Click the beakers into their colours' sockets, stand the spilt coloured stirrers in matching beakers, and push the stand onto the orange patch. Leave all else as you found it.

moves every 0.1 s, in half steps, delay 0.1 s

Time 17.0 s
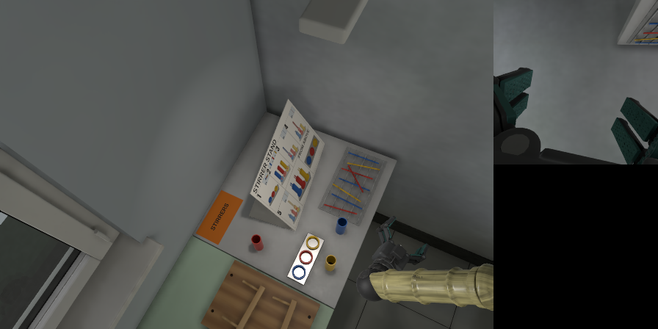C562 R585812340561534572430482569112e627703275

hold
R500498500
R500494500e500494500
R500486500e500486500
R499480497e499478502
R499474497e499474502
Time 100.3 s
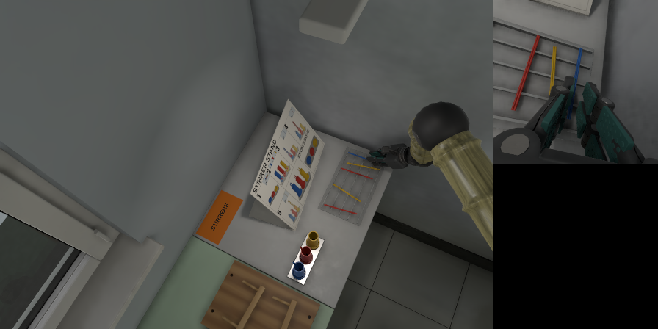C562 R580857430447576537552495585015e584702369

hold
hold
hold
R500498500500500500485
hold
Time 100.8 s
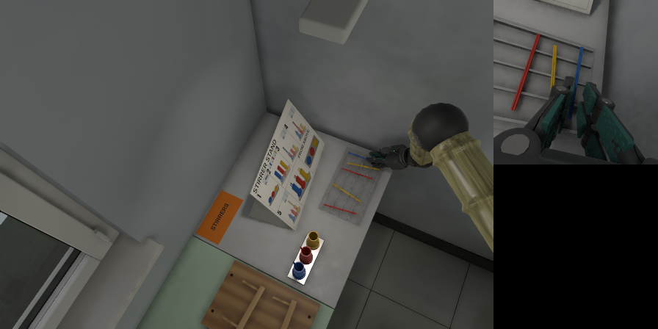C562 R580857430447576537552495585015e584703370

hold
hold
R501496498
R501490498
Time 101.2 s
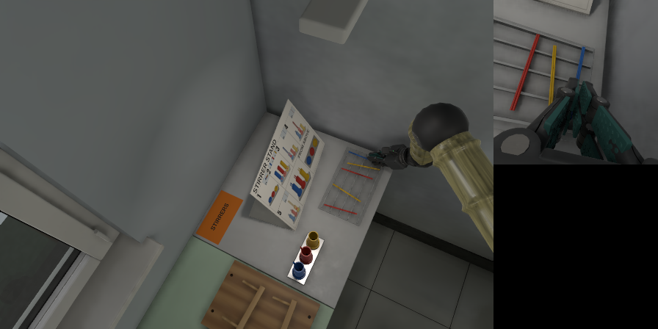C562 R580857430447576537552495585005e584702370

R499480497
R499470497
R499468497
R500474500
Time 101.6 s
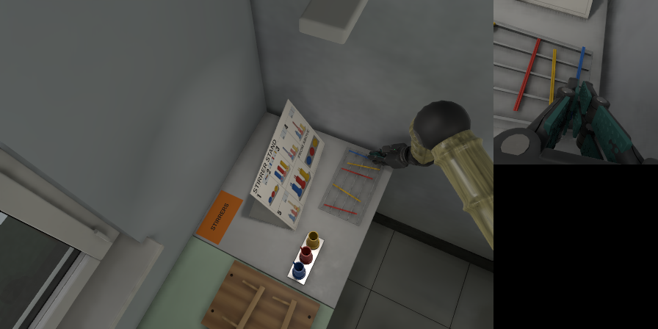C562 R580854430447576537552495585005e584699369

R500486500
hold
R498498499
hold
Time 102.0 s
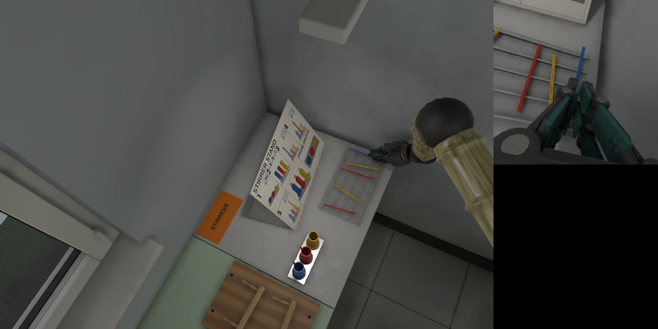C562 R580851430447576537552495585005e584696368

hold
hold
R497494492495506502500
R494486486489512503500
R488474471479524505500
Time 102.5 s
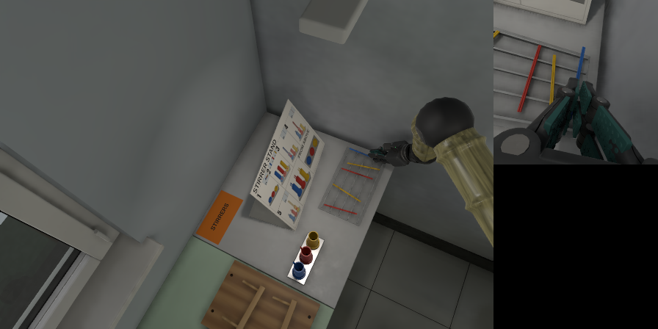C562 R580850429448577537555497584005e585694368

R480464456471534508500
R469454439465546511500
R460448425460552515500
R452446414459556517500
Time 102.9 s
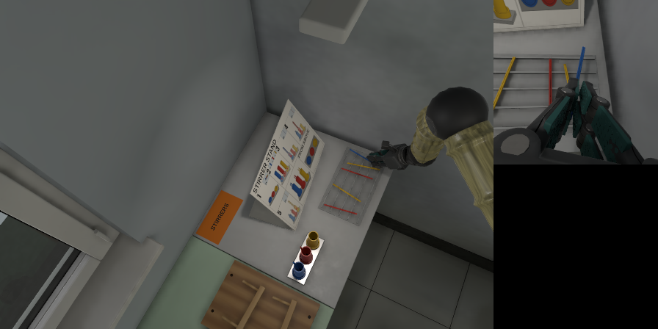C562 R575842419452581534575518563005e589678365

R449448408459558517500
R444450405461558518500
R442452404463558519500
R440452403465558520500e513444475
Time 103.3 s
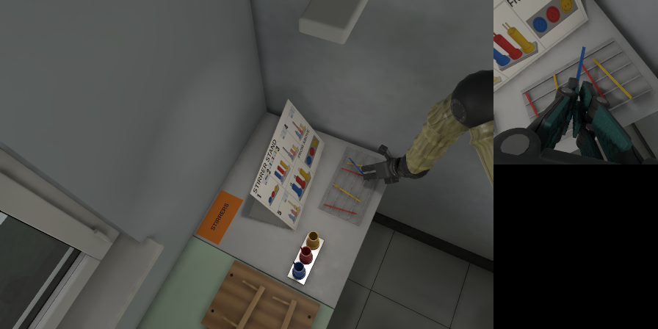C562 R564831400455584531589542518005e595663361

R440454403465558520500e503448472
R440456403465556520500e499454472
R438458402467556521500e495460475
R436460403467556521500e492466476
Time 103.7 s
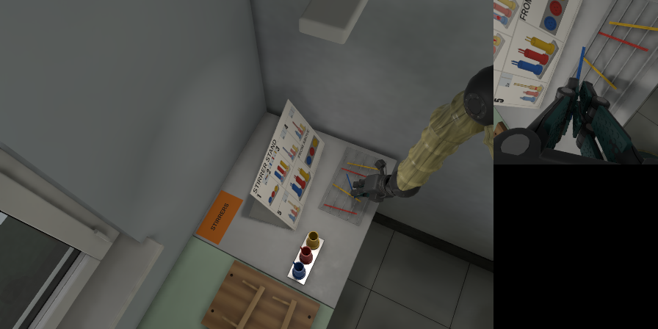C562 R553822382455585529582552475005e594655356

R435462405468556522500e491472477
R433464404468554522500e490478481
R433466404468556522500
R431468403467556524500
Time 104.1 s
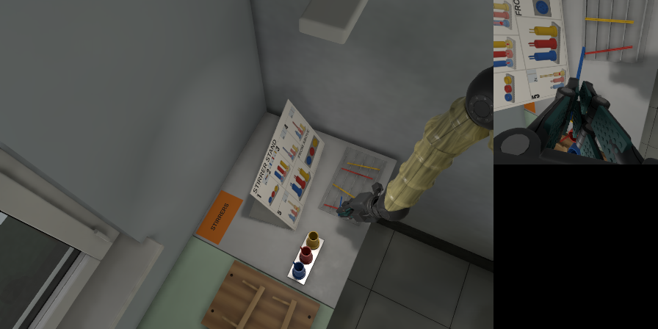C562 R539814361454584528553552433005e590648350

R430470405468556526500
R428474408467556528500e497516510
R427480410466556530500e492530519
R425486415466554530500
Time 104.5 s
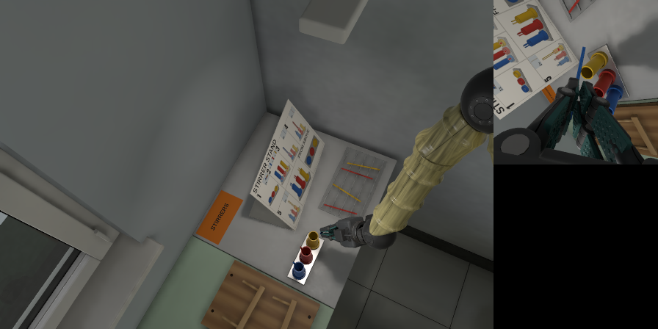C562 R524808341451582529510538408005e587648349

R425492423467552532500
R433500438470548532500
R444508455474538529500e497582544
R462510473482526522500e496566529
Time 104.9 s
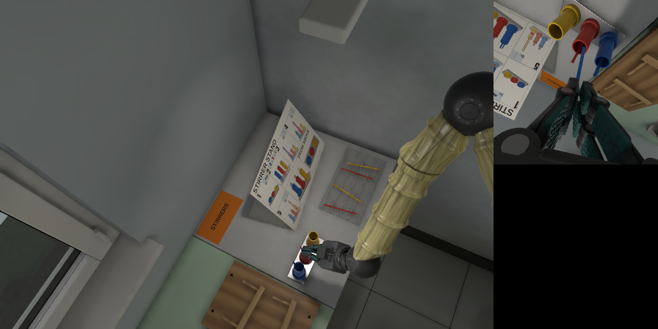C562 R507806324445577531462510408005e585664358

R476508485490516515500e500548522
R489504494
hold
hold
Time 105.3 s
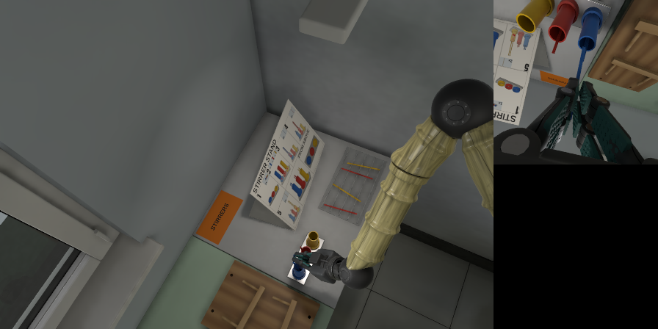C562 R503808321442575532452500412005e584670360

hold
hold
R498502499
hold
hold
